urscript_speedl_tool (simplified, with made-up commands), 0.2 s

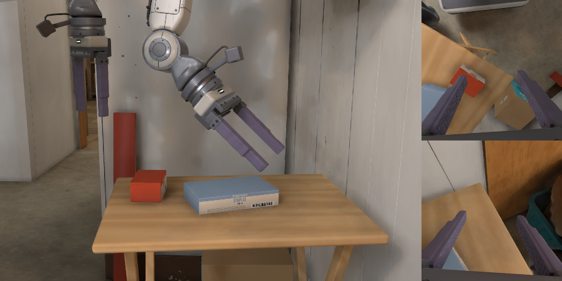R 95 194 767, 70 66 -26, -41 9 -91, 80. L -234 146 943, 0 100 0, -67 0 74, 80. Camera 962, 0 22 98, 100 0 0

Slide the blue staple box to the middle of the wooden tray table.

right: speedl(in_tool([0.010, 0.062, -0.005, 0.00, 0.00, 0.00]), a=5)
right: rq_move(0)
left: speedl(in_tool([0.000, 0.000, 0.000, 0.00, 0.00, 0.00]), a=5)
left: rq_move(0)
